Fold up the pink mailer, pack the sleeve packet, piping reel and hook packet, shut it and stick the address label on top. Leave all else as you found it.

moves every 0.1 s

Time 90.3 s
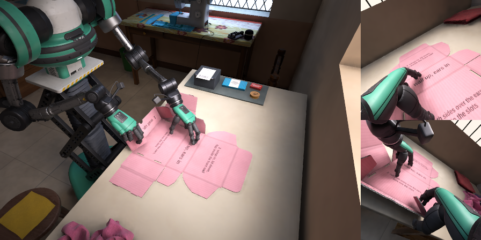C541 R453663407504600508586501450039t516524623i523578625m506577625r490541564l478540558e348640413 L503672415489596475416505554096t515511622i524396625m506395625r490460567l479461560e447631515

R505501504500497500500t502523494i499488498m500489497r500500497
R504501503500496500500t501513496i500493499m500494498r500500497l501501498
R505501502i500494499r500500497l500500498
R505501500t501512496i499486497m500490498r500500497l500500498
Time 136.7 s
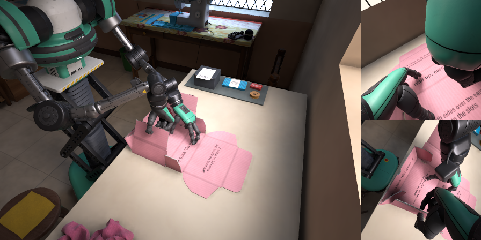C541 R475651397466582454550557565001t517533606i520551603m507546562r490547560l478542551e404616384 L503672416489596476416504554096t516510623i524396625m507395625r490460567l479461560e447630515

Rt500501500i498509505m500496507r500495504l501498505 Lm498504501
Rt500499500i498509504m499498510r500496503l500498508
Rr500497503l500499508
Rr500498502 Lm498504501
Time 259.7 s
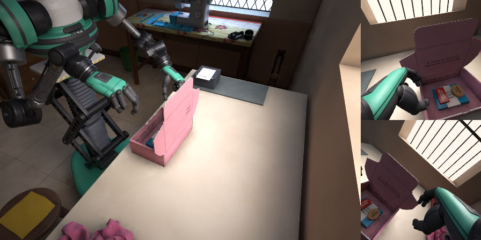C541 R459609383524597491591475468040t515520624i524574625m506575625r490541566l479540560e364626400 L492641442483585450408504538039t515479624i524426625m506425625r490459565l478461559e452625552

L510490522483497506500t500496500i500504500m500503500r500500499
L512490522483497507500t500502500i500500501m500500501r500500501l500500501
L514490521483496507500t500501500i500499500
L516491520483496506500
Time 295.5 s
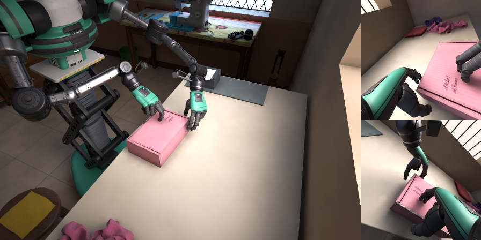C541 R472655434504600498585496447065t515508624i524587625m506588625r490540566l478539560e381612394 L508663429470595492475500597065t515494624i524413626m507413625r490460566l478461560e473601524

Ri501497500 Le497506499
Rm501499502 Le493513497
Ri500497500 Le490516495
Rm500499502 Le489516494
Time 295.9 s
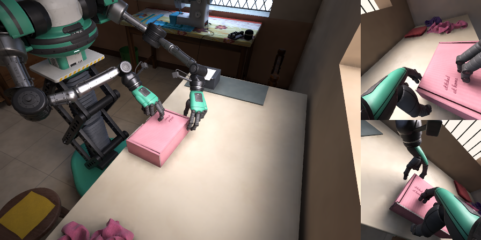C541 R472655433503600498585496447064t515508624i524586625m506588625r490540566l478539560e381612394 L508663429470595492475500597065t515494624i524413626m507413625r490460566l478461560e470606523

Le488516492
Le488515491
Le487513490
Ri499500501 L500501499e487512488
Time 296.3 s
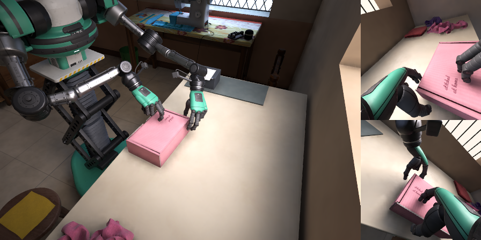C541 R472655434503600498585496447064t515508624i524585625m506588625r490540566l478539560e382612394 L508663429470595492475500597065t515494624i524413626m507413625r490460566l478461560e465612520

Le487511487
Rm501499502 Le486510486
Ri499501500 Le486509484
Rm501498501 Le487507484
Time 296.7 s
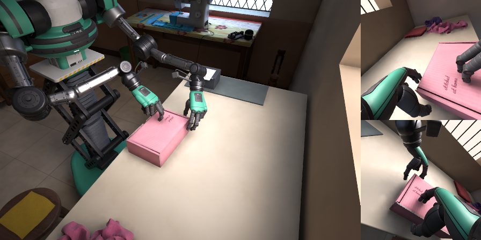C541 R472655434504600498585496447064t515507624i523585626m506588626r490540566l478539560e381612394 L508663429470595492475501597065t515494624i524413626m507413625r490460566l478461560e458616514

hold
hold
Ri500501499m501498501 L501500500
Ri500502499m501497501
hold
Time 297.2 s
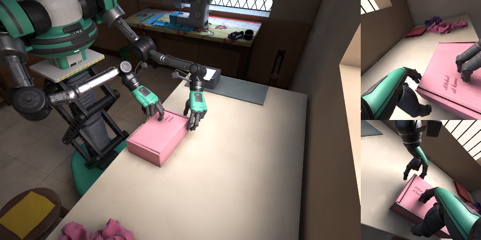C541 R472655433504600498585496447064t515507624i523586625m506587625r490540566l478539560e381612394 L508663429470595492475500597065t515494624i524413626m507413625r490460566l478461560e457617512

R499507500 L501499500
R498498500 L505489500
R498488500i500499500 L509477500
R500479500 L508465501e512490502
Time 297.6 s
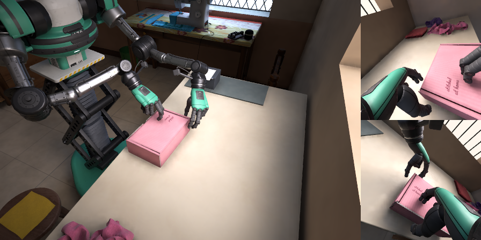C541 R471653433502600499585498447064t515507624i523587625m507585626r490540566l478539560e382612394 L510658429470595492475500597065t515494624i524413626m507413625r490460566l478461560e458616512

R502476501500499499500t500503500i500496500m499496499 L504460506e514491515
R508481502497498494500t500509500i500491500m499492499 L500467524500497497500e509505534
R514488504494498489500t500512500i500487500m499488499 L497478543500494495500e500517551
R517492506493497486500t500511500m500495500 L495484551499493495500e494520556
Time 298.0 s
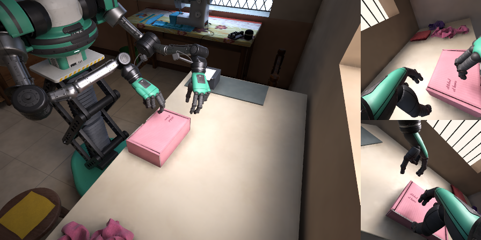C541 R475646434510599495585489449047t515515624i523578625m506577625r490540566l478539560e384610394 L511645438475596491471501596065t515494624i524413626m507413625r490460566l478461560e461617525

R518492506493497485500t500503500i500496500m500495500e503499501 L495484553499493495500e490516552
R518493506493496485500t500503500i500498500e503499502 L495485552500493494500
R518492505493496485500m500497499e503500503 L496484552500493494500
R517493504493497485500t501509498i500495499m500495498r500500498l501501498e503502504 L496485552499493494500
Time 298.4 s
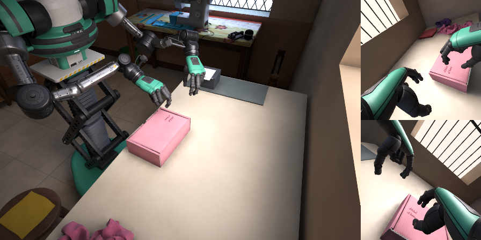C541 R483642436531594485583465456037t515521624i523572625m506572625r490540566l478539560e385610395 L510638460485598487461506592065t515494624i524413626m507413625r490460566l478461560e457623547

R517493504493497485500t500501500i500501500m500499500r499500500l501500500e503503504 L496485553499493494500
R517494505493497485500i500501501m500502501r500500501e503503505 L497484553500493494500
R518494505493497485500r500500501l500500501e504503506 L497484552500493494500
R518494505493497484500e505503506 L497484552500493494500
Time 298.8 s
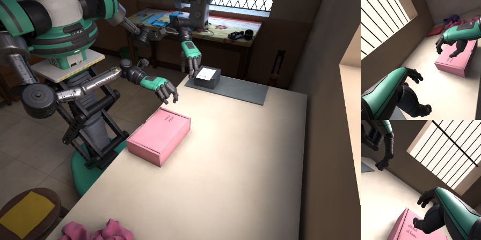C541 R492639437551583477575444464035t515522624i523572626m506572625r490540566l479539560e387611397 L509631482496599485452512587065t515494624i524413626m507413625r490460566l478461560e448623565

R518494505493497485500t500499500e505503507 L496484553500492495500
R518493504493496485500e506502508 L497484553500492495500
R516494504493497486500 L497484553499493494500
R510497503496498491500 L497485553500493494500
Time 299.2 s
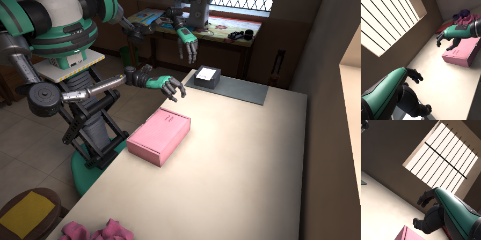C541 R500635439569567472562426475036t515522624i523572626m506573625r490540566l479539560e390612400 L508624504506598483444517581065t515494624i524413626m507413625r490460566l478461560e436623578

R503499501 L497486550500493494500e472505510
L498491532500495496500
hold
hold
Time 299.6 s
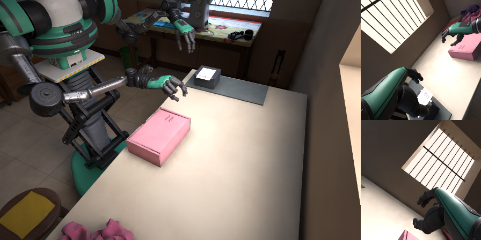C541 R501635439571564472560424476036t515521624i523572626m506573625r490540566l479539560e390612400 L507620518513598483440522577065t515494624i524413626m507413625r490460566l478461560e428624581

hold
hold
hold
L500500501
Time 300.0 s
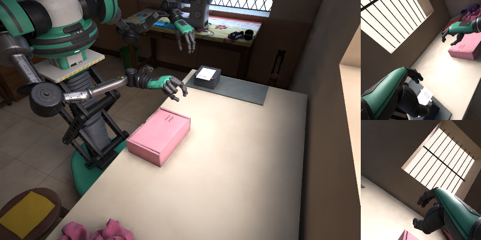C541 R501635439571565472560424476036t515521624i523572626m506573625r490540566l479539560e390612400 L507621518513598484440521577065t515494624i524413626m507413625r490460566l478461560e428624581

hold
L501500501
hold
hold
hold
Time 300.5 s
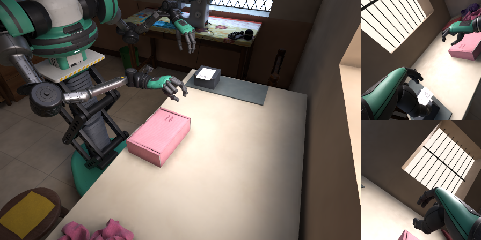C541 R501635439571565472560424476036t515521624i523572626m506573625r490540566l479539560e390612400 L508621518513598484440521577065t515494624i524413626m507413625r490460566l478461560e428624581

B500502501
B499508503
B497517505
R501500503499500500500 B496526508
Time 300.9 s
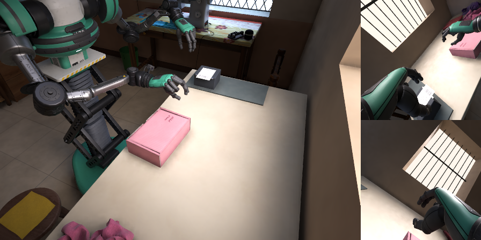C541 R503635444571565473560424476036t515521624i523572626m506573625r490540566l479539560e392612404 L509620523513598484439521576065t515494624i524413626m507413625r490460566l478461560e429624585

B495534511
B493540513
B492545514
B492547515
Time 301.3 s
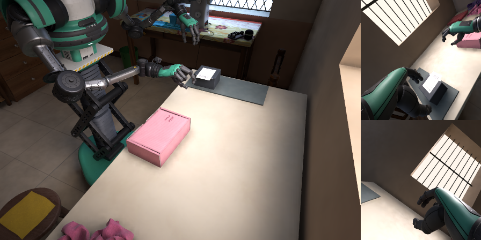C541 R512635467572564475561423479036t515521624i523572626m506573625r490540566l479539560e401612420 L515621546514598484436521574065t515494624i524413626m507413625r490460566l478461560e432624602

B493547516
B493546516
B493543514
L499499499 B493538512
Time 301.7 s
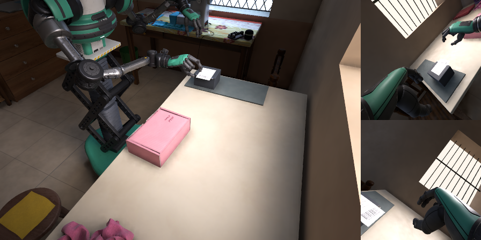C541 R521635492573564478562424482036t515521624i523572626m506573625r490540566l479539560e413612440 L520621571514598485433521571065t515494624i524413626m507413625r490460566l478461560e435624623

B495532510
B496524508
B498515505
hold
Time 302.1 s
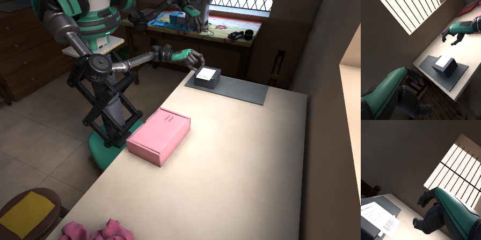C541 R524635504574564480562423483036t515521624i523572626m506573625r490540566l479539560e418612451 L522621583515598485431521569065t515494624i524413626m507413625r490460566l478461560e436624635

hold
hold
hold
hold
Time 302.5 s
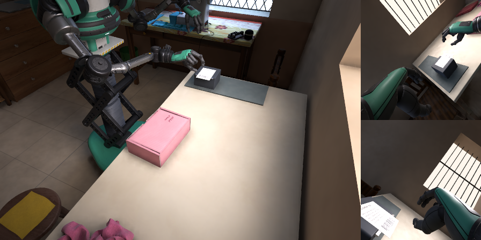C541 R524635502574564480562423483036t515521624i523572626m506573625r490540566l479539560e418612451 L521620581515598485431521570065t515494624i524413626m507413625r490460566l478461560e436624635

hold
hold
hold
hold
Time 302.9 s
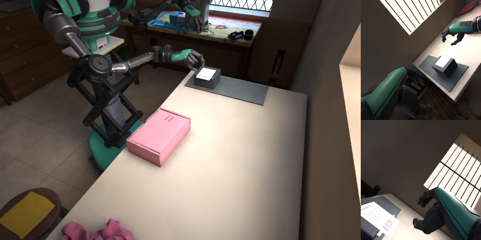C541 R524635502574564480562423483036t515521624i523572626m506573625r490540566l479539560e418612451 L522621582515598485431521570065t515494624i524413626m507413625r490460566l478461560e436624635

Rt500499500i500502500m500499500
Rt500492501i499510501m499490494
Rt500480501i496522501m499478479
Rt500472500i495526499m500473459
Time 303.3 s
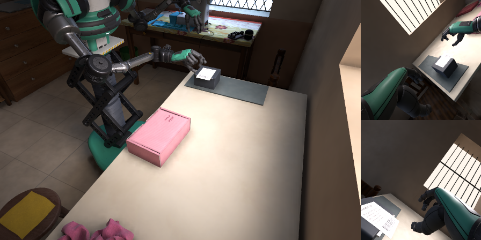C541 R524635503574564480562423483049t515508626i521589627m505554610r490540566l479539560e418612451 L522621582515598485431521570065t515494624i524413626m507413625r490460566l478461560e436624635

Rt500476498i494522497m501482461
Rt500485497i495512497m501494477
Rm501500489
hold
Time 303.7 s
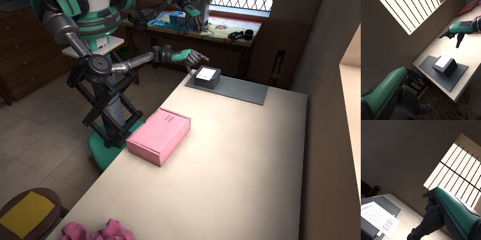C541 R524635503574564480562423483071t515488623i515605624m506543576r490540566l479539560e418612451 L522621582515598485431521570065t515494624i524413626m507413625r490460566l478461560e436624635

hold
R500503500500500499500t500506501i500495501m500500499
R500506500499500497500t500511502i500490502
R499507500499500497500t500513501i500488501
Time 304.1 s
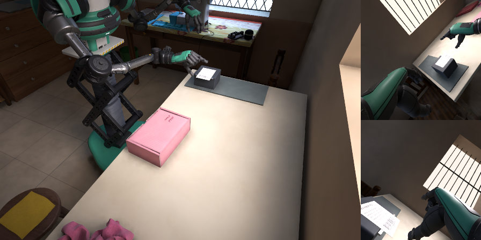C541 R524637502575562479560422484058t515496625i515595627m506543575r490540566l479539560e418613452 L522621582515598485431521570065t515494624i524413626m507413625r490460566l478461560e436624635

R499507499499500497500t500513500i500493499
R500507499499501497500t500510500i500496498
R500508500499501497500t500511500i500494499
R500507500500500497500t500512500i500489500
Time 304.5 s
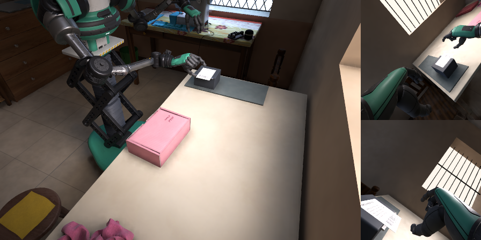C541 R524640502578559478557419484040t515510625i515586625m506543575r490540566l479539560e417615453 L522621582515598485431521570065t515494624i524413626m507413625r490460566l478461560e436624635

R500507499500500497500t500511500i500488500
R500507499499501497500t500509500i500488500
R499508499499501497500t500498500i500499500
R499507500499500497500t501504499i501494499m500500498r500500499l500500499
